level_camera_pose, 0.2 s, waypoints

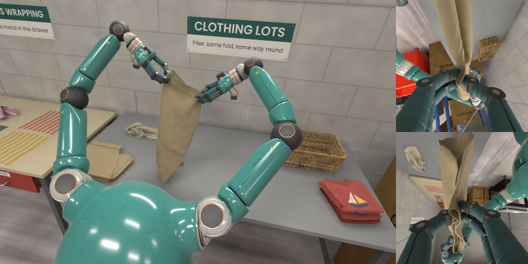R 24 368 870, -81 58 7, 0 11 -99, 0, tips 0 -15 145, 12 1 147, -12 0 146. L -109 295 891, 73 67 -10, 37 -27 89, 0, tips 0 5 145, 12 -11 147, -12 -12 146. Base. Camera 828, 2 52 85, 100 -4 0
R506592467419558507500511401000t500500500i500500500m500500500 L473574473573567490537473589000t500500500i500500500m500500500 B500500500

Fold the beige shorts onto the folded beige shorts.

R506588468426566515495516401000t500527485i500479488m500480488 L471574474574566493534471590000t500475484i500522489m500520491
